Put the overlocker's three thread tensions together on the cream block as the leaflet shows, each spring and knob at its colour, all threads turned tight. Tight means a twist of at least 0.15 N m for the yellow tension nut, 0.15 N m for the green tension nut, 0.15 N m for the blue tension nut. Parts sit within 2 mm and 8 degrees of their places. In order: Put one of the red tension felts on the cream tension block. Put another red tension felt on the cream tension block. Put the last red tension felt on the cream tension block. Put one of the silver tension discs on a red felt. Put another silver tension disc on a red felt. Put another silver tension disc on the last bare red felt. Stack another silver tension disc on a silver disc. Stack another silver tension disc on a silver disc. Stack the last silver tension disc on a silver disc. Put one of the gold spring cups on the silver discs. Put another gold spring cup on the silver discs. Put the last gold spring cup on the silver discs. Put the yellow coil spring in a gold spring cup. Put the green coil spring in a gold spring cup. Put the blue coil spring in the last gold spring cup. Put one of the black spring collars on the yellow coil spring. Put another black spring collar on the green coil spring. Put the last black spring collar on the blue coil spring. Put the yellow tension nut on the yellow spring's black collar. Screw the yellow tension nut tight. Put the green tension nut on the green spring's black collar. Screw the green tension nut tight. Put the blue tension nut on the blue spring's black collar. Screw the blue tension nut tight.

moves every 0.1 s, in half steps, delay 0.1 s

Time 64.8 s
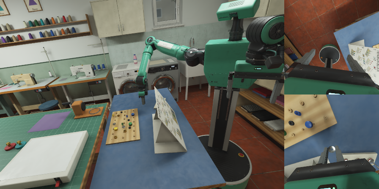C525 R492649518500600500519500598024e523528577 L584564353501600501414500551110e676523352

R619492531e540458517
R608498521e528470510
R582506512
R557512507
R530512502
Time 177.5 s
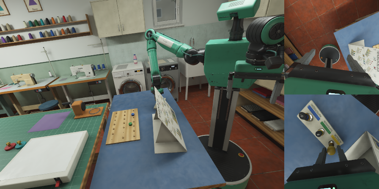C525 R518653523501600500569500427036e520516568 L584565353501600501414500551110e676522352

R503496501500492500500
R503496501500454500500
R503496501500412500500
R502498499500388500500
R502498499500384500500
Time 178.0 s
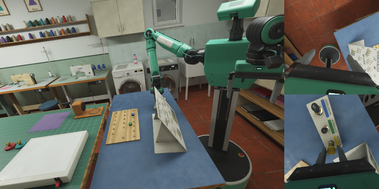C525 R518653523501600500596499472036e517513562 L584564353501600501414500551110e676522352

R502498499500386500500
R502496499500386500500e473480439
R502496499500384500500
R503498501500384500500
R503498501500386500500e477486438
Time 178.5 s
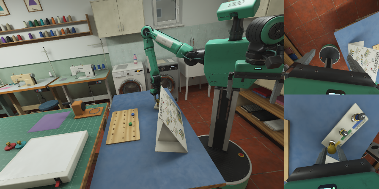C525 R518653523501600500572499569036e511508548 L584564353501600501414500551110e676522352

R503498501500384500500
R503498501500384500500e486494460
R504498500500386500500e494498485
R503496501500386500500e500498496
R503496501500386500500e497498490
